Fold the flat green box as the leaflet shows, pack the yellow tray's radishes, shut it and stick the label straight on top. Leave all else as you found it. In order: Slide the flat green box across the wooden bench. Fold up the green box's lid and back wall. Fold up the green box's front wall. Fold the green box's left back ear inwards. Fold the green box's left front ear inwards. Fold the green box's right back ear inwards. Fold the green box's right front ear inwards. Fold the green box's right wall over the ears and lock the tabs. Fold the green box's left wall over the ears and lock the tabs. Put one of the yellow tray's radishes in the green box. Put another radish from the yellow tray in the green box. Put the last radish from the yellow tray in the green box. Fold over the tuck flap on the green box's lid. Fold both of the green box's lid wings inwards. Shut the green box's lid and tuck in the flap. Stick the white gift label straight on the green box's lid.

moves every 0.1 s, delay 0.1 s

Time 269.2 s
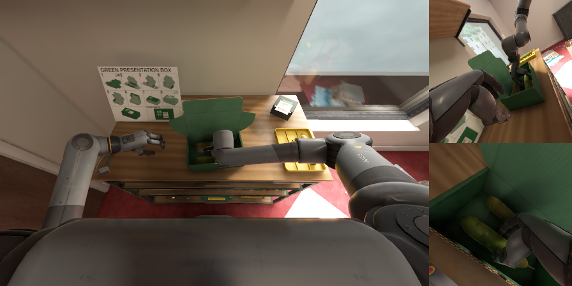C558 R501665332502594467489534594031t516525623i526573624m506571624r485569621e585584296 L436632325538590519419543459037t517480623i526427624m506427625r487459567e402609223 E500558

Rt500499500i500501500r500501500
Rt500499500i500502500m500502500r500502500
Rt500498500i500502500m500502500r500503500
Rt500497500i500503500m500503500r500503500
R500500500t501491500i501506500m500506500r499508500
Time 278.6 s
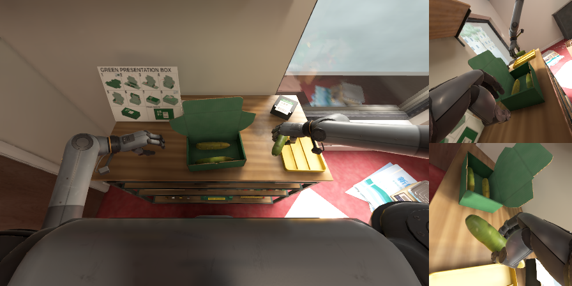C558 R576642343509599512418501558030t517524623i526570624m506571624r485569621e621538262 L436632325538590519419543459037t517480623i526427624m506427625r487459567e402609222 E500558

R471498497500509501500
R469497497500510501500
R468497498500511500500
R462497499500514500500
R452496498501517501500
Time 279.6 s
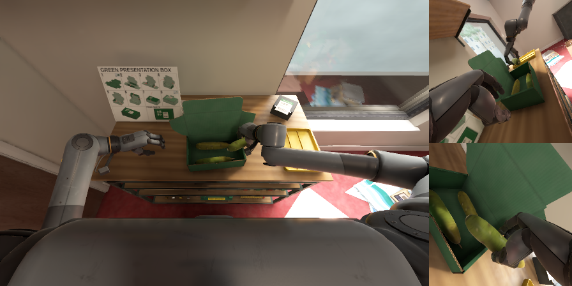C558 R530640341514599506462500592030t517524623i526570624m506571624r485569621e611574275 L436632325538591519419542459037t517480623i526427624m506427625r487459567e402609223 E500558

R447498498500518500500
R449503498500516500500
R453510498500513500500e451528523
R461521499500509500500e458521515
R470529500500505500500e467518507
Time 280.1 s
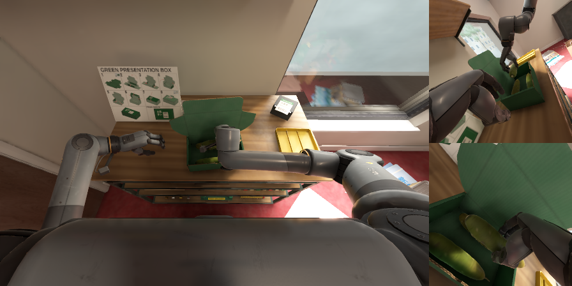C558 R504644341515599502488500599030t517524623i526570624m506571624r485569621e587592288 L436632325538591519419543459037t517480623i526427624m506427625r487459567e403609222 E500558

R481535500e477515501
R490535500e486511498
R496530500
R498523500
R500514500
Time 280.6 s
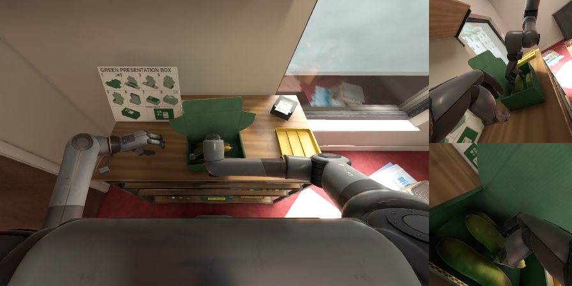C558 R498661341516599502489500599030t517524623i526570624m506571624r485569621e578598287 L436632325538590519419543459037t517480623i526427624m506427625r487459567e402609223 E500558

R500507500
hold
hold
hold
Rt500520495i500493499m500493498 L500498503498499498500t500497500i500503500m500503500
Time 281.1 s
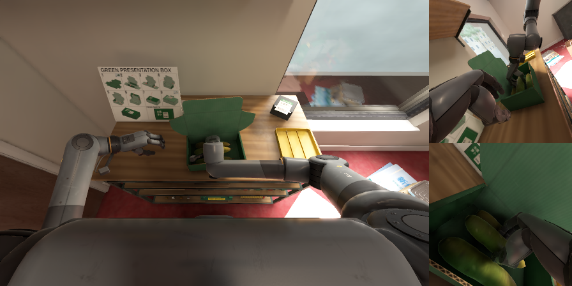C558 R498662341515599503489498599030t517523624i526569624m506570624r485569621e578599287 L436632326538590519419543459037t517480623i526427624m506427625r487459567e402609223 E500558

L500494504496498496500t500494499m500503499
R501504500 L499490507494495493500t500498500i500501500m500502500
L498487510492493490500t500496500i500502500m500502500
L499484511491492488500t501488498i500506499m500506499r500500497
L499482511491492488500t500499500i500501500m500501500r500501500
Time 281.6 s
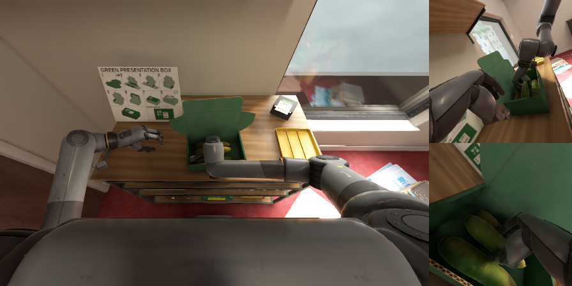C558 R498662341515599503489498599030t516523624i526569625m506570624r485569621e578599287 L436626329550586513431548446025t517473623i526431624m506431624r487459566e403610227 E500558

L499482512490491488500t499503500m500498500r500500501
L499483512490491487500t499507501
L499483511490492487500
L499483511490492488500
L499483512490491488500
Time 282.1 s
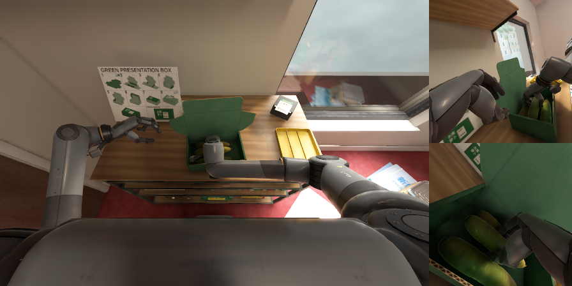C558 R498662341515599503489498599030t516523624i526569625m506570624r485569621e578599287 L436615335567574507452550427030t517476623i526430624m506430624r487460567e403611231 E500558

L499483512490491487500
L500483511491491487500
L501483512491491488500
L505485514490492488500
L510486516490492487500
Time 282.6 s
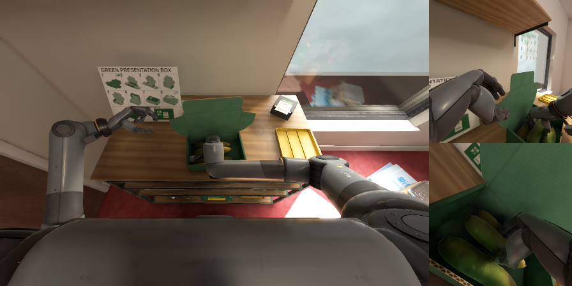C558 R498662342515599503489498599030t516523624i526569625m506570624r485569621e578599287 L438606341581558507477543413030t517476623i526430624m506430624r487459567e405612234 E500558

L515487519490491487500
L518487521490491488500
L520488521491491488500
L520489521491491488500
L520491520491492488500
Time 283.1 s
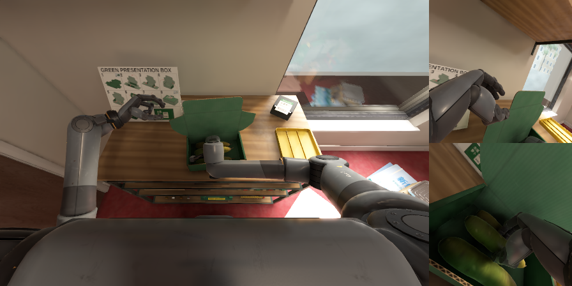C558 R498662341515599503489498599030t516523624i526569625m506570624r485569621e578599287 L447598352591539512500528404030t517476623i526430624m506430624r487459567e409614238 E500558

L520494517493493490500
L521499512496495494500
Rt502520495i500493498 L522503507499497497500
L522508504501499498500
L521511503502500499500
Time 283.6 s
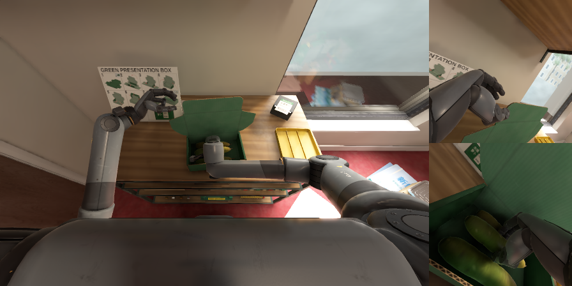C558 R498662341515599503489498599030t517523624i526569625m506570624r485569621e578599287 L459598357594530517510522403030t517476623i526430624m506430624r487459567e415617241 E500558

L520511503502500500500
L518510503
L513507502501500501500
L509505501
L504503501
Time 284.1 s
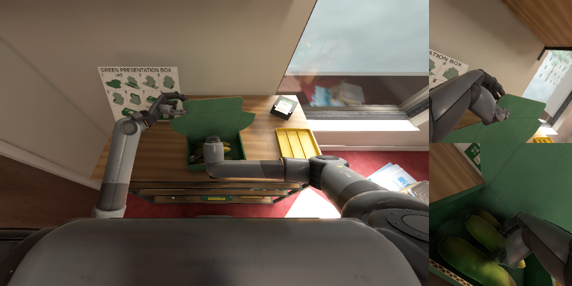C558 R498662341515599503489498599030t517523624i526569624m506570624r485569621e578599287 L467602358594530517510524404030t517476623i526430624m506430624r487459567e419618241 E500558

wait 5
L499501502
hold
hold
hold
Lt500495500i500504500m500504500
hold
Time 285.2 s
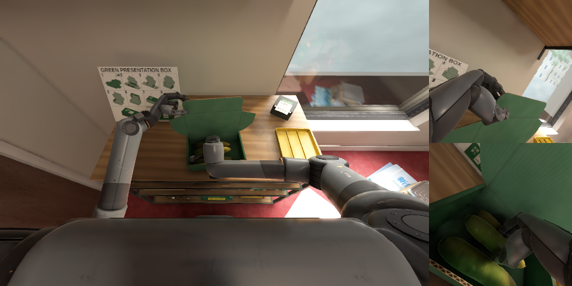C558 R498662341515599503489498599030t517523624i526569624m506570624r485569621e578599287 L468602358594530517510524404030t517476623i526430624m506430624r487459567e419618241 E500558

Li500504500m500504500
Lt500496500i500504500m500504500
Li500504500m500504500
Lt500497500i500504500m500504500
Lt500497500i500504500m500504500
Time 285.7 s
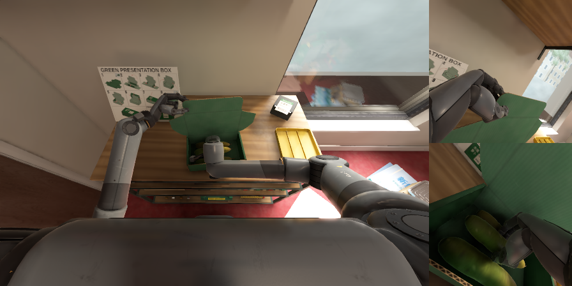C558 R498662341515599503489498599030t517523624i526569624m506570624r485569621e578599287 L468602358594530517510524404016t517470623i525437624m506436624r487459567e419618241 E500558

Lt500497500i500504500m500504500
Lt500496500i500505500m500504500
Li500505500m500505500
Lt500496500i500505500m500505500
Lt500496500i500505500m500505500
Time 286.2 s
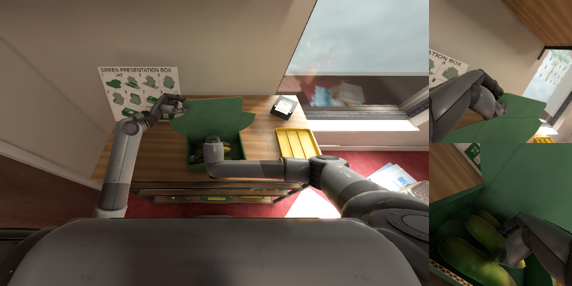C558 R498662341515599503489498599030t517523624i526569624m506570624r485569621e578599287 L468602358594530517510524404006t517465623i524443625m506442624r487459567e419618241 E500558

Lt500496500i500502500m500505500
Lt500498499i500502499m500501499
Lt501492497i500505498m500502498r500500498
Lt502487495i499508497m500503497r500500497
L500501500502500500500t502486495i499509497m500504498
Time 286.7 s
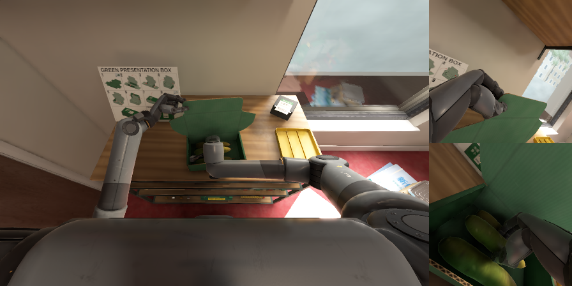C558 R498662341515599503489498599030t517523624i526569624m506570624r485569621e578599287 L468603358594530517510524403000t517462623i524445625m506448623r487459565e419618241 E500558

L500501499504500500500i499510496m500504498r500500497
L500501497507499501500r500500497
Rt500520494i500494498m500493497 L501502494512500501500r500500497
L502503491515500502500m500503499r500500497
L502503490517500502500e508502487
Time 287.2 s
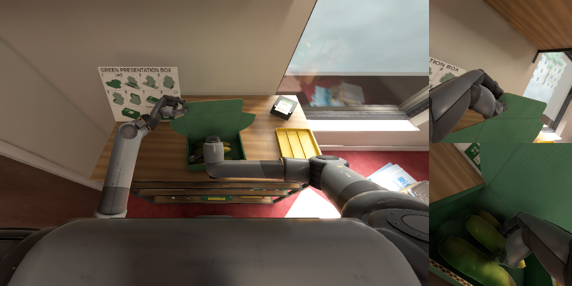C558 R498662341515599503489498599030t517523623i526569624m506570623r485569621e578599287 L468603355593528523510540409000t518462623i524445625m506449622r487459561e420619236 E500558

L502504489518501502500t500487496r500499497e512503489
L502505490518501502500
L502506491518500502500e513502493
L502507491518500502500t499488496i499513495r500499498e509501495
L502508492518501502500e506501498
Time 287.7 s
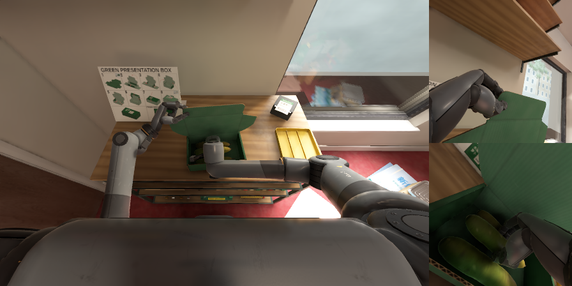C558 R498662342515599503489498599030t517524623i526570624m506570623r485569621e578599287 L469604350592523531509566425000t519460623i524442626m506449623r487458558e425620232 E500558

L502510493519501502500e506501501
L502511495519501503500t497490496i499513496e506501503
L501513497518500503500e504502506
L501515500518500503500e502502510
L501516504518500503500t495494497i499517494e500502516
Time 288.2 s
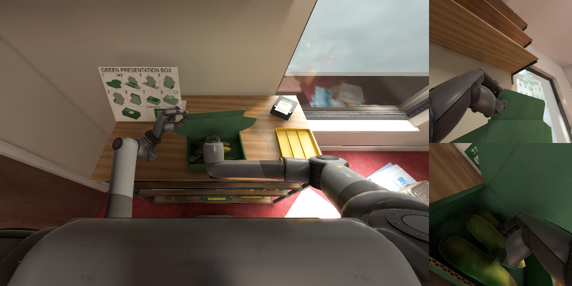C558 R498662342515599503489498599030t517524623i526570624m506571623r485569621e578599288 L469606346592514537506588452000t521457622i525438627m506449623r486458556e428620233 E500558

L500518508518500503500t498492496i499517494e498501521
L499520511517500503500e496500525
L498521513517500503500e498499528
L498520514516500503500t498493497i499514495m500508496e502499530
L499517512513500502500i499512496m500510495
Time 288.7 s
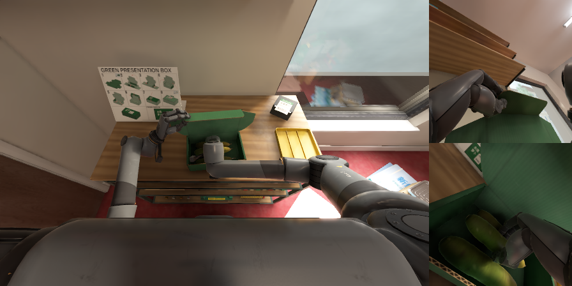C558 R498662342515599503489498599030t517524623i526570624m506571623r485569621e578599288 L469613350591503541502599487000t520457621i524442626m506444625r486458556e428620246 E500558

L499513509509501502500
L499509506505501501500i499509497
hold
L500505502499500501500
L500505502
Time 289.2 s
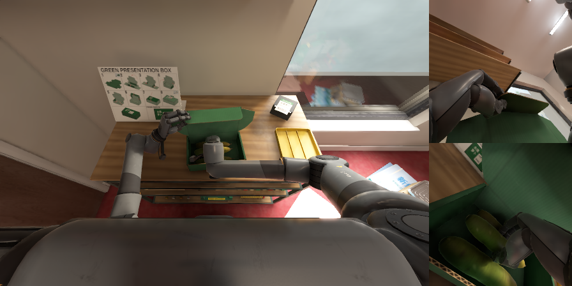C558 R498662342515599503489498599030t517524623i526570624m506571623r485569621e578599287 L469615352591500541502600498000t519458621i524443625m506443625r486458556e429620252 E500558

Lt501490496
Lt500495499i500504499m500506498
L500505501t499500500i500501500m500501500
L500507499t500501500i500499500m500499500
L501507497t500502499i500499499
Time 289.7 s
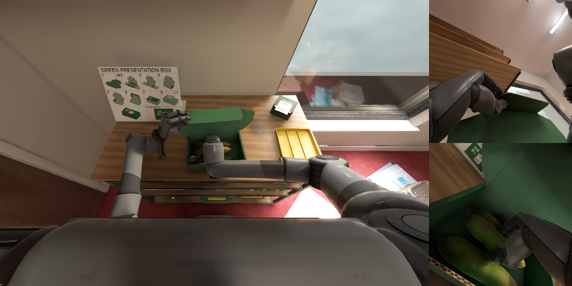C558 R498662342515599503489498599030t517524623i526570624m506571623r485569621e578599287 L469616352591500541501600497000t519458622i525441626m506441626r486458556e429620252 E500558

L501508496t500503500i500499499m500500499
L501509496t500504500i500500499m500501499
L501510496t499511502i501493499m500496499r500501504
L501512497t499517502i501487499m500491498r500502506
L502514498t498520502i502484497m500487497r500502507
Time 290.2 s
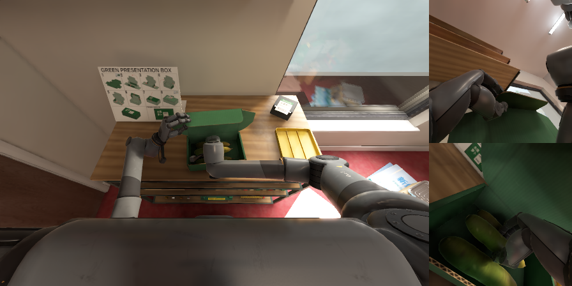C558 R498662342515599503489498599030t517524623i526570624m506571623r485569621e578599287 L469619349591500541501600497023t518469623i526430625m506428626r487459560e430620249 E500558

L501514499i501487497m500490497r500501506
L501514500r500500504
L500513502m500502498
L500513503i500503500m500507499r500500501
L500513504t500501500i499505501m500511499r500500501
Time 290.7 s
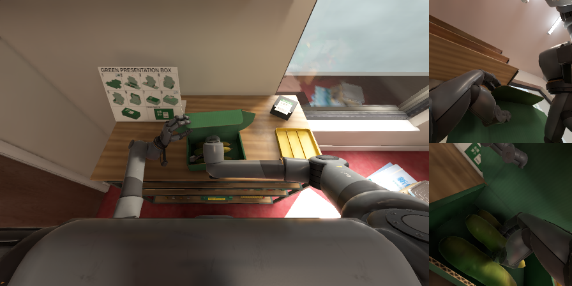C558 R498662342515599503489498599030t517524623i526570624m506571623r485569621e578599287 L469624348591500541501600497053t517483624i527415623m506411623r487460566e430620250 E500558

L499513505i499507501m500514500
L499513505i499506501m500517499
L500512505m500520499
L500510504i500502501m500522498
L500507503m500522497
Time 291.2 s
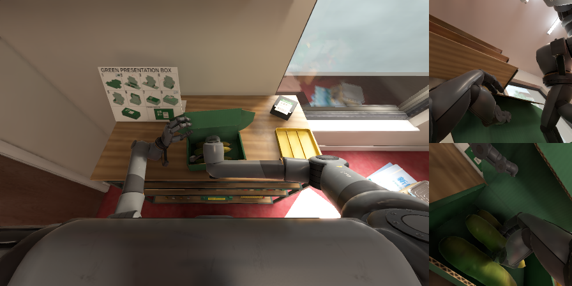C558 R498662342515599503489498599030t517524623i526570624m506571623r485569621e578599287 L469629350591500541501600497046t517483624i526422624m506418625r487460567e431620254 E500558

Lm500518497
Rt501518495i500493499 L500503502m500513497
hold
Lm500506498
Lm500504498
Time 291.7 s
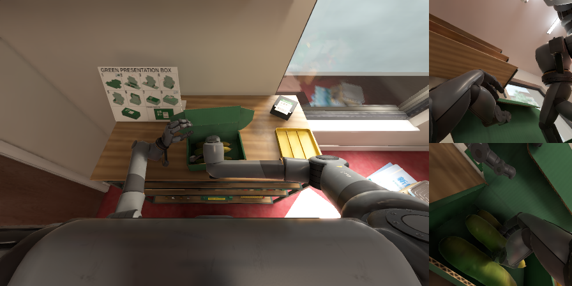C558 R498662341515599503489498599030t517524623i526570624m506571623r485569621e578599287 L469629350591500541501600497040t517483624i526423625m506430624r487460567e431620254 E500558

R500500501500500500500 Lm500503499
Lm500501499
Lm500501499
Lm500500499
Lm500500499
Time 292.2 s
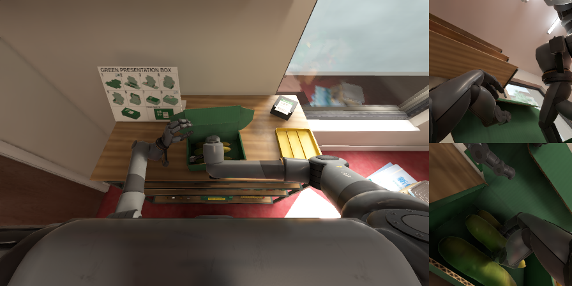C558 R498662341516599504489498599030t517524623i526570624m506571623r485569621e578599287 L469629350591501541501600497041t517483624i526423625m506427623r487460567e431620254 E500558

R500501501499500500500t500512497i500496499m500495498r500498500 L500500500m500500501
R500503500t500503500i500499500m500499500r500499500 L500498499m500500501
R501503500498500500500t500499500i500501500m500501500r500501500 L500494497
Rt500499500i500502500m500502500r500502500 L500487494499500500500m500501500
R501501500t500499500i500503500m500503500r500503500 L498483491497500500500m500501500
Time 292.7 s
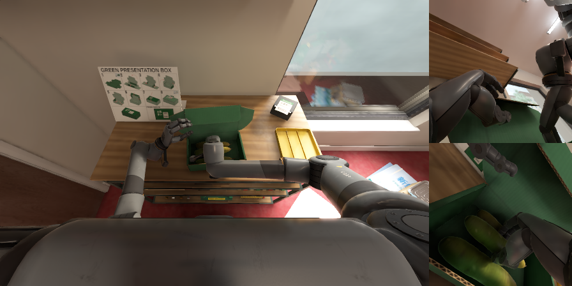C558 R498662341515599503489499599033t517521623i526571624m506571623r485570621e578599287 L469627349591501541500600497043t517483624i526423625m506424624r487460567e431620253 E500558

R501496500t500498500i500503500m500503500r500503500 L494480488495500499500
R500488501t500497499i500505500m500505500r500504500 L490480485492500499500m500501500e490500471
R500479501t500497499i500504500m500503500 L486481484488500498500m500500499e482497469
R500476499t500497500m500501501r500503500 L483484485486501498500e481495471
R500479499i500501500m500500501r500502500 L483488489485501498500m500499500e483495475
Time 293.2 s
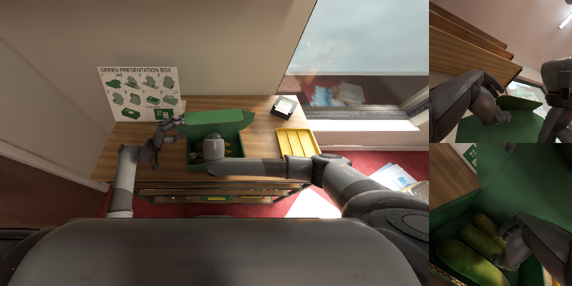C558 R498655341515599502489500599042t517518623i526576624m506576623r485575621e580597288 L463617341591507540502598478043t517483624i526423625m506424624r487460567e424620235 E500558

R500486500m500500501r500502500 L483491494483500498500
R501494500 L484492496482500498500
L483493496483500498500
L483493496483500498500
R499500500m500501500 L483493496483499498500
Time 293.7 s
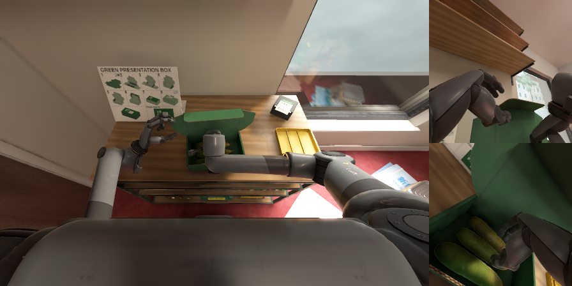C558 R498651341515599502489500599044t516516623i526577624m506576624r485577621e580596289 L453612338592517536505585448043t517483624i526423625m506423624r487460567e414615225 E500558

L484494496483499498500e476485486
L486495497485500498500e477485489
L490496498490500498500e483489493
L494497499494500499500e490493496
hold
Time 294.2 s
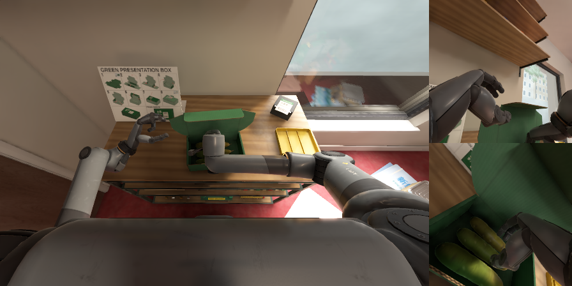C558 R498651341515599502489500599044t516516623i526577624m506577624r485577621e580596289 L447610337592521532508571430043t517483624i526423625m506423624r487460567e404609219 E500558

hold
hold
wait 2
L500500499
hold
hold
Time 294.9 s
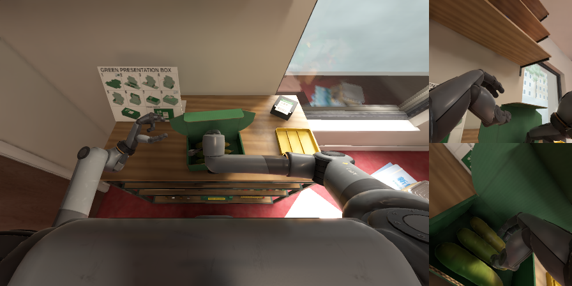C558 R498651341515599502489500599044t516516623i526577624m506577624r485577621e580596289 L446610336592522532507571430043t517483624i526423625m506423624r487460567e404609219 E500558

hold
Lt500502500i500498500m500499500
Lt500509501i501490502m500493501r500501508
Lt500519500i502483501m500483501r500497529
Lt501524499i502476499m500477501r498469551
Lt500521497i502483498m500477499r496442545
Li501489498r495442524
Lr497461504
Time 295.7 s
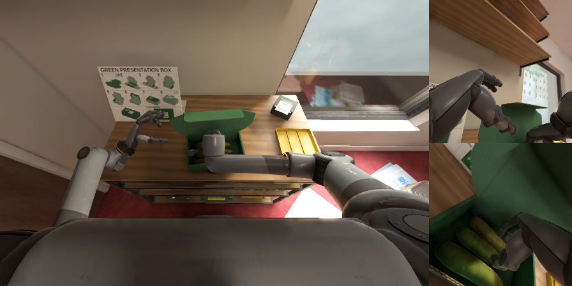C558 R498651341515599502489500599044t516516623i526577624m506577624r485577621e580596289 L446610336592522532507571430092t517507623i529398625m506400626r486434618e404609219 E500558

Li500498499r498483498
Lr499492499
Lr500497499
R502498499t500504500i500497500m500497500r500496500 L499501501499500500500t500489502i500502500m500504500r500503500
R507493498498499500500t500505500i500496500m500495500r500495500 L498503503498500498500t500484502i499507500m500510500r501510500
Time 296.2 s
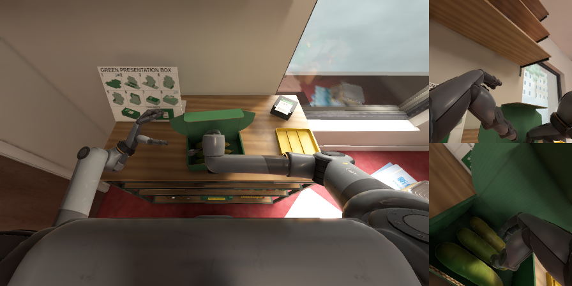C558 R498651341515599502489500599044t516516623i526577624m506577624r485577621e580596288 L446610336592522532507571430096t516512622i529398625m506393625r482393621e404608219 E500558

R514487497495497501500i500496500 L497507506496500496500t500483501i499510499m500512500r501511500
R524480496492496503500t500501500i500500501m500501500 L495512511492501494500t500487500i499508499m500512500r501511500
R531477495490495506500t501506499i500497500m500499500r500499500e538479491 L493516516490502492500t500488500i499508499m500512500r501511500
R535481498489495509500t500502500i500498500m500498500 L491518519488502491500t500486500i499510500m500512500r501511500
R536487502489496512500t501505499i500496499 L490520520487502490500t500490500i499512500m500512500r501511500
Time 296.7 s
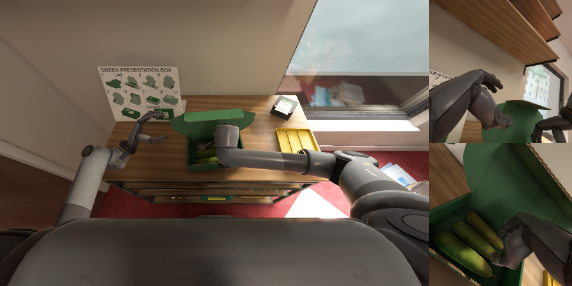C558 R509642338509599490482511598034t517523623i526572625m506573624r485572621e596588284 L444616342595515527513560421061t516489624i527412625m506411625r484410621e403610226 E500558

R537493504489498514500t500498501i500499500m500500501 L489520520487501490500i499512500m500512500r501511500
R537496505489498515500i500501500m500500501 L490520519487501490500t500498500i499511500m500512500r501512500
R537497506489498515500t500498501i500501500 L491519518488501491500t500498500i500505500m500505500r500505500
R537498507489499515500m500499499 L492516516490501493500i500504500m500504500r500506500
R537499506489499514500 L494511511493501495500t500497500
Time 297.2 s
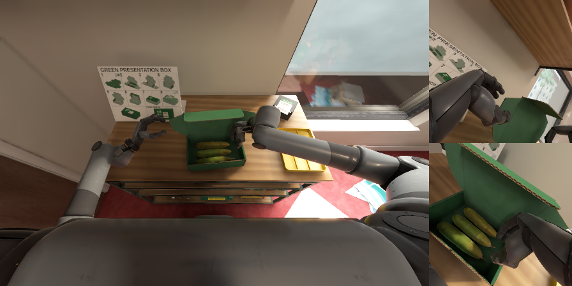C558 R528638340483594470473525593033t517522624i526571624m506572625r485572621e613575272 L439626352597503522520537409037t517481623i526427625m506427625r485425621e403611237 E500558

R536499506489498515500 L496507507495500497500t500501500i500501500m500501500
R536499506490499515500 L498503503498500498500t501495499i500504499m500502499
R534498506491500515500 Lt500498500i500501500m500501500
R529498506493501516500 Lt500495500i500503500m500501500
R523498507496502517500 Lt500501500i500498500
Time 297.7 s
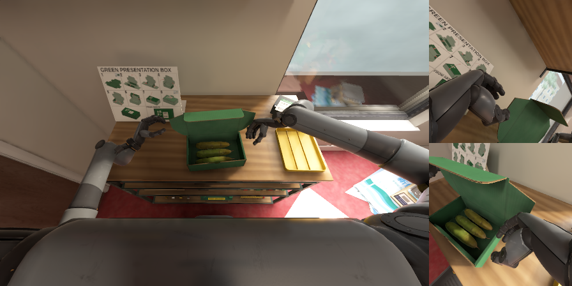C558 R546636342458579455463531588032t517522624i526571624m506571624r485572621e617568266 L437628354598500521520531407031t517477623i526430624m506429624r485429621e403611240 E500558

R518497508499504517500 Lt500501500
R515497509501506517500e500509492 Li500498500
R514498509501507517500
R514498508501507517500
R514498508501506518500
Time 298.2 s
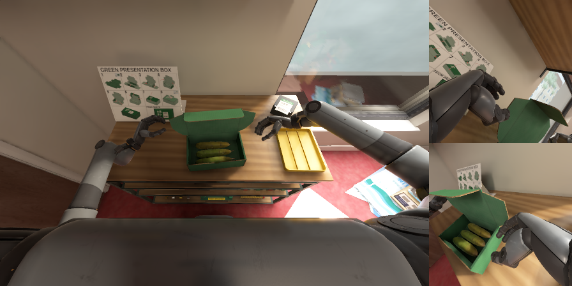C558 R555634347431561460463519591032t517522624i526571624m506571624r485572621e617574262 L437628354598500521520531407032t517478623i526429625m506429624r485429621e403611240 E500558

R514498508501506518500
R513499508501507517500
R512499509502507517500
R509498510503507517500
R505497511504507516500
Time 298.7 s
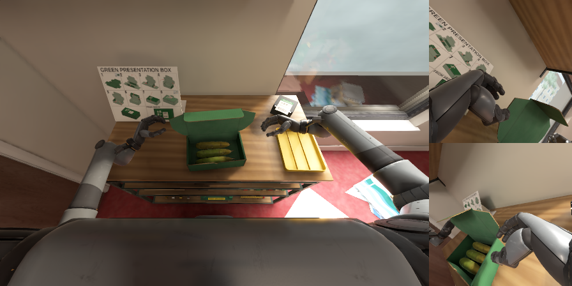C558 R560632351413539470470505595032t517522624i526571624m506571624r485572621e613584260 L437628354598500521520531407032t517478623i526429625m506429624r485429621e403611240 E500558

R500497513507507514500
R496496515509508513500e480525500
R494496516510509513500e477526500
R493496515510509513500e474526501
R492496515510508512500e472524503
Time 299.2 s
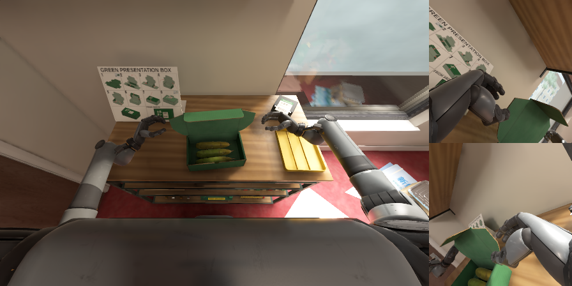C558 R560630359402516487485485598032t517522624i526571624m506571624r485572621e603597260 L437628354598500521520531407032t517478623i526429625m506429624r485429621e403611240 E500558

R493497514509508510500
R494497510506506508500
R496498506504503505500
hold
Re496503500
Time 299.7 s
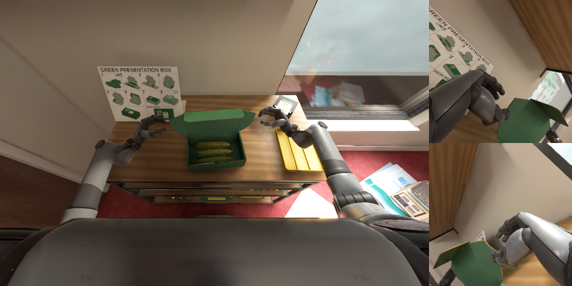C558 R556628366400500500500469595032t517522624i526571624m506571624r485572621e592605263 L437628354598500521520531407032t517478623i526429625m506429624r485429621e403611240 E500558

hold
hold
R497500501500501500500 L503500502
R493500502 L506500503
R487500501500501501500 L512500504500499500500
